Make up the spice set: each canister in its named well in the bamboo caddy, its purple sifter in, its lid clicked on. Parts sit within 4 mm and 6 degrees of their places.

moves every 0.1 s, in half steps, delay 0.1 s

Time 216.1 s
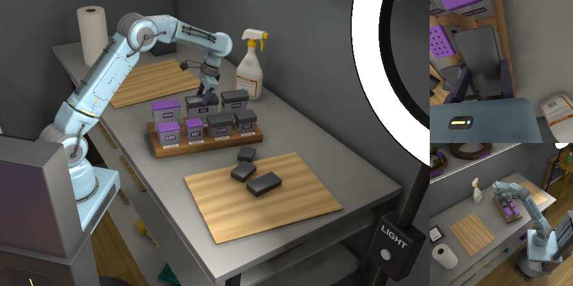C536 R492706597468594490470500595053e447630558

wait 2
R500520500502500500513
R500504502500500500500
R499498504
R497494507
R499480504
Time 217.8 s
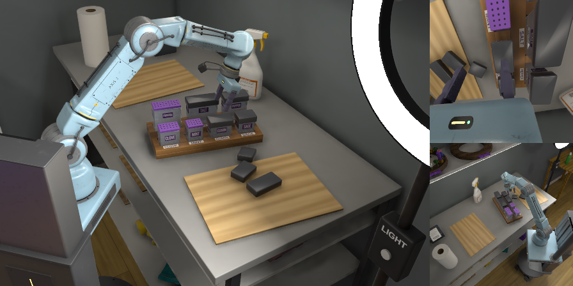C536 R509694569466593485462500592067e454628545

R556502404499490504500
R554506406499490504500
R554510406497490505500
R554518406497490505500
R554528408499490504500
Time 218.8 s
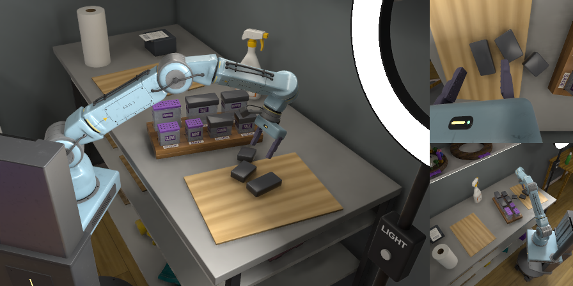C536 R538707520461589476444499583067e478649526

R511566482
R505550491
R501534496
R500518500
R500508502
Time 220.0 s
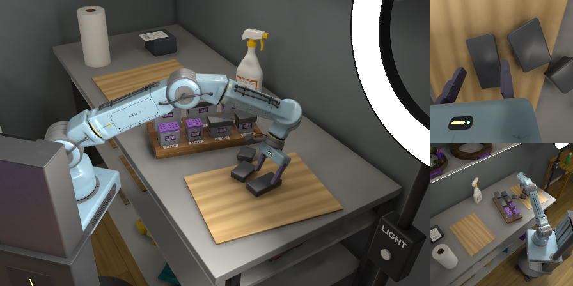C536 R541725514461588474442499582067e483658524

R500532500
R504522497
R505510493500500500460
R505502493500500500460
R503500495500500500460
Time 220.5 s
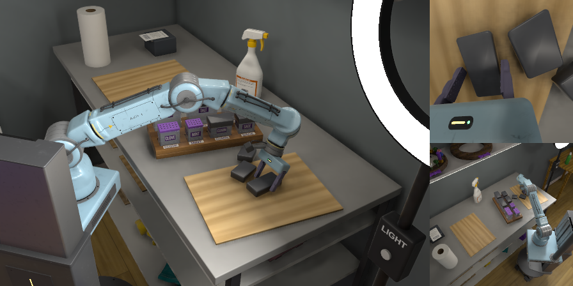C536 R542732513461588474442499582065e485661524

R502500498500500500460
R500500498500500500490
R500500500500500500490
R500500500500500500490
hold
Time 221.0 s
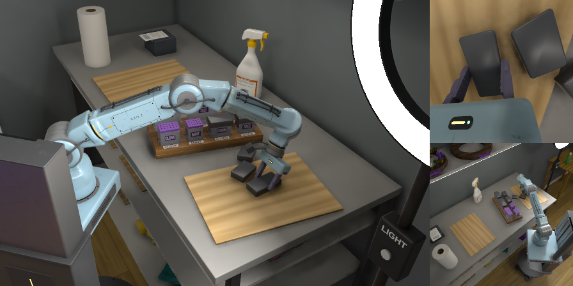C536 R542732513461588474442499582053e485662523

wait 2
R500486500
R500468500
R496446503
R493430507
R486418516498502500500
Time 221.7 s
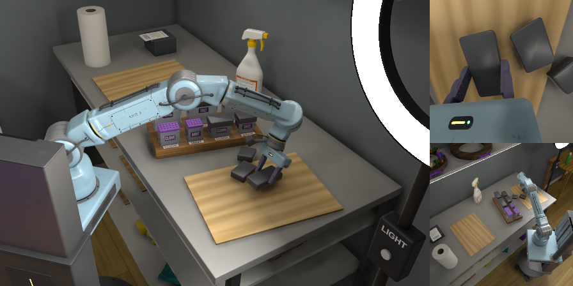C536 R542723513461588474442499582053e483659523

R475410524498504500500
R461414535498506500500
R450424544498508500500
R442440556496508501500
R435452563496508501500e447440523
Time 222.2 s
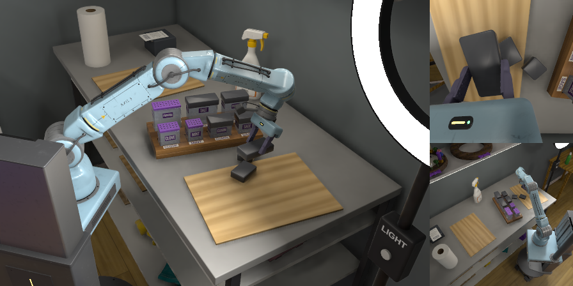C536 R532701522460588474447501585053e474644528

R429462566496510501500
R427472566498510500500
R426482570498508500500
R426488570496508501500
R426494570496508501500
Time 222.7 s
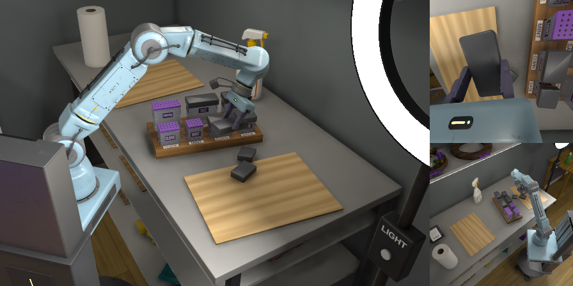C536 R512693540458587475454503589053e458629535

R424498571498508500500
R424498571498508500500
R424498571496508501500
R426500570496510501500
R426502568498508500500
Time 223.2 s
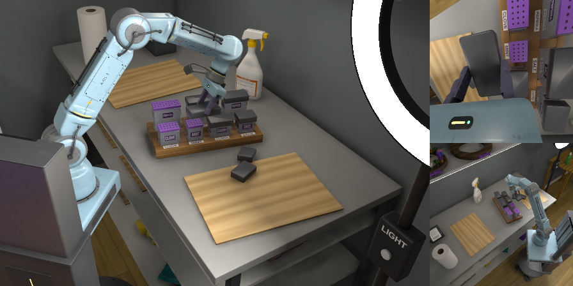C536 R491692560456587476461506592053e445620541

R426504568498508500500
R426506570498508500500
R424506571498508502500
R427510566498506502500
R438514558498504500500
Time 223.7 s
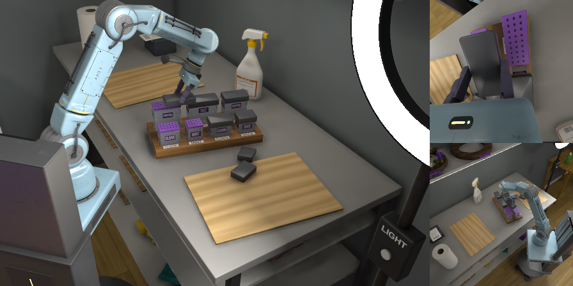C536 R470694578454586477469508595053e434617547

R453514546
R468516529
R480516517
R491512507
R498506502
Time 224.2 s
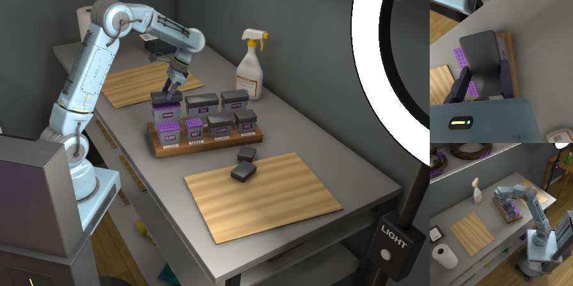C536 R460698588454586477470509595053e430617551

hold
hold
hold
R500506500
R500514500
R500514500
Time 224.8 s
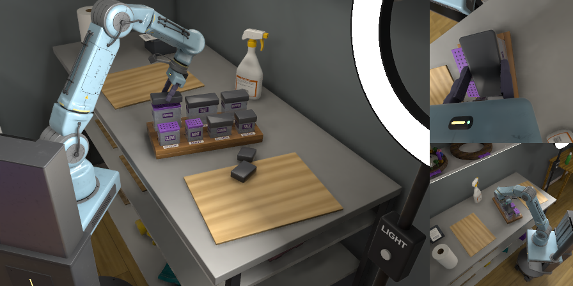C536 R460699588454586477470509595053e430617552

R500510500
R499506494
R497504492502500500500
R497502492508500499500
R499504496512500498500
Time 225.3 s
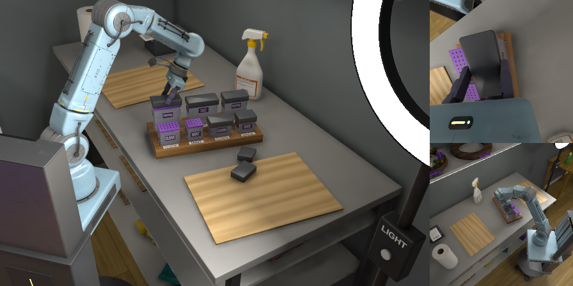C536 R460702587454586479470507595053e431617552

R500504498514500496500
R500504502512500498500
R500508502506500499500
R502514502
hold
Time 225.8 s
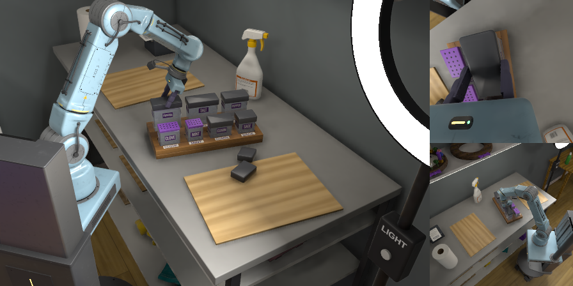C536 R460703587455588486470499595053e430616549

hold
R500500500
hold
R500502500
R500510500
R500518500
R500520502
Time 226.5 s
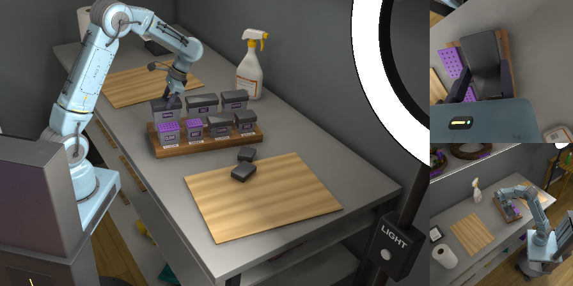C536 R460705587455588486470499595053e430616550

R500524500
R500530500
R500532500502500500500
hold
hold
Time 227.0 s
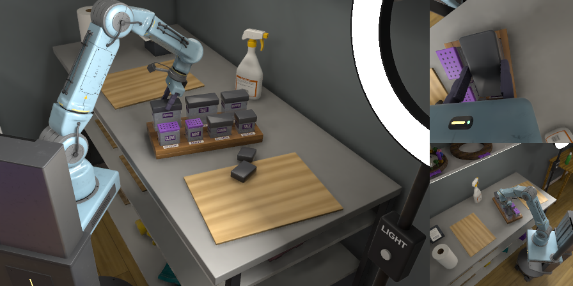C536 R460706587455588486470500595053e431617551

R500516500502500500513
R498502502500500500500
R497496505
R497486507
R501478506
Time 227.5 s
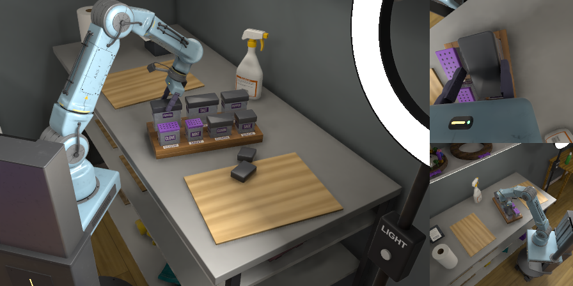C536 R459706587455588485470501595067e431617551

R504466501
R520458487502498500500
R542460473504494497500
R569470461507486495500
R586482452511478490500
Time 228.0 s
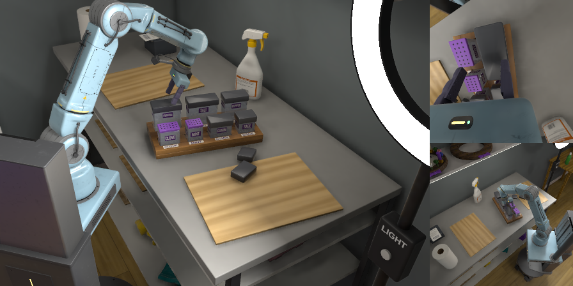C536 R466696584457589486467499594067e430615548

R593492447512472488500
R589496449514470488500
R587500450514468486500
R587502450512466486500
R587506450510466486500
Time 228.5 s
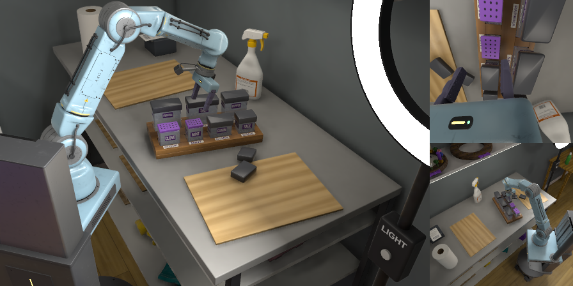C536 R490694570472595487441493581067e437616542

R586510452510468486500
R586520452508466485500
R582530455508466485500
R575544460506466485500
R571556462506466485500
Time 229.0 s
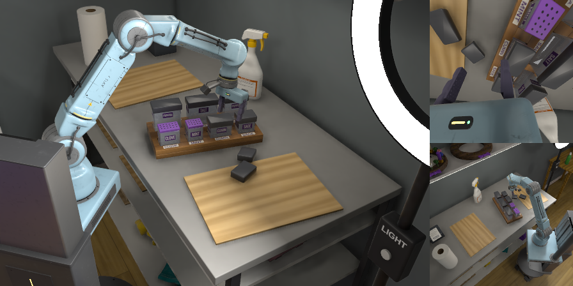C536 R514700558488599489418497558067e447621537

R558574469506468485500
R547586474504470485500
R530584485502478489500
R515572494501486494500e529524493
R506554497
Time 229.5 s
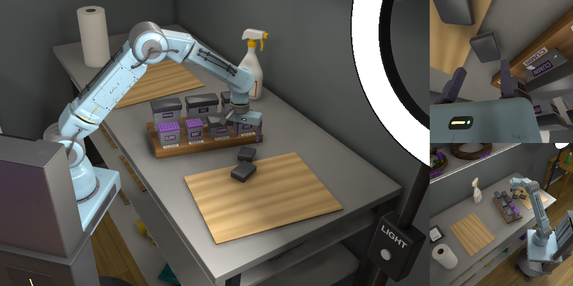C536 R526720551502600490406505534067e458628535

R500534500
R500520502500500498500
hold
R498502500500500500500
hold
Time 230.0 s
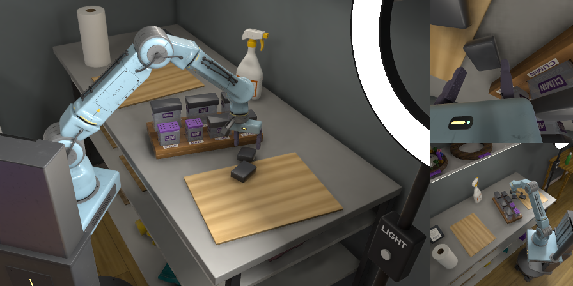C536 R527726550504599490406507532067e461631534

hold
hold
R500510498
R502522498
R501534496
R501536496
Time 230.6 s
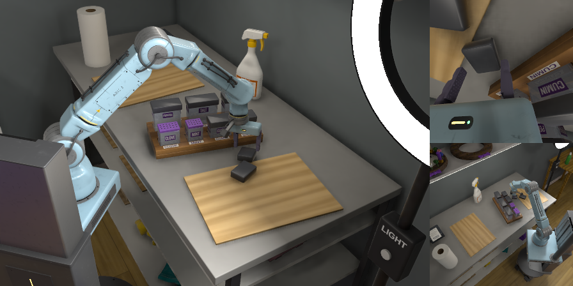C536 R527729550503599490406506532067e462632534

R505524495
R510510496500500500460
R508504497500500500460
R504502499500500500460
R502500500500500500460
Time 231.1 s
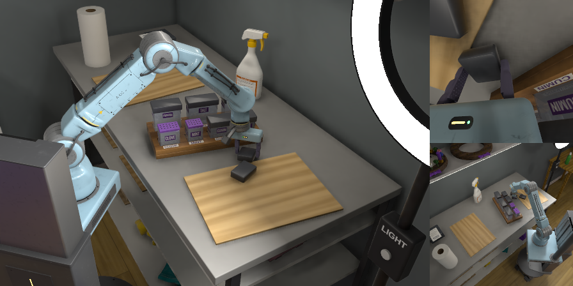C536 R528734549503599490406506533057e465635535

R502498500500500500490
R500500500500500500490
R500500500500500500490
hold
hold
hold
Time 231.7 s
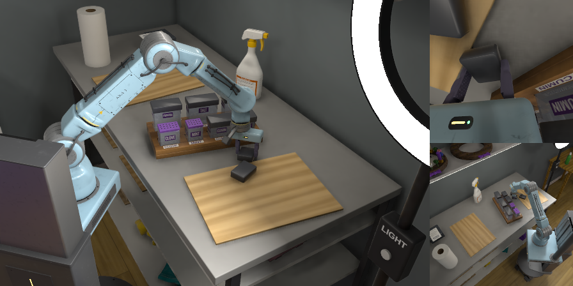C536 R529734549503599490406506533053e465635535

R500484500
R498466500
R496446501500506500500
R494434503500512500500
R489424508500522500500
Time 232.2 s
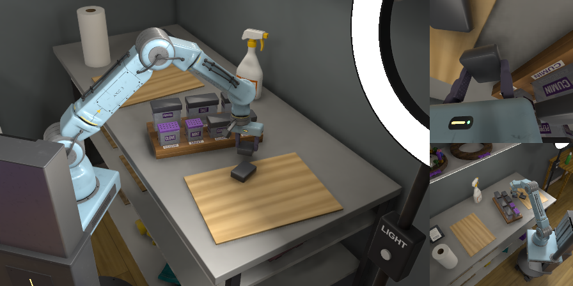C536 R528726549503599490407506535053e462632534

R481424511500532500500
R472430515500536500500
R465438520500534500500
R455450525500534500500
R448462528498536500500
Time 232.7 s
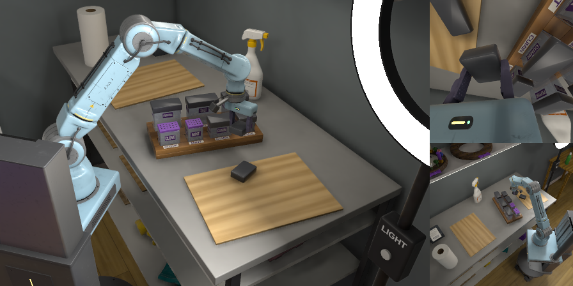C536 R521707553501600490421507561053e452623535

R440476532498536500500
R439486534500534500500
R439494534500534500500
R437498536498534500500
R433504539498534500500
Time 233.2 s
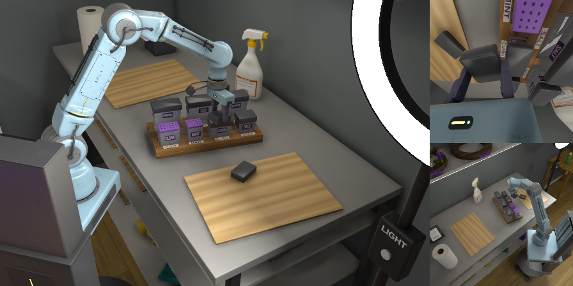C536 R504702562497599490447507584053e439616539

R435508537498534500500
R440514532498526500500
R448518528498518500500
R465520520
R481520511500504500500
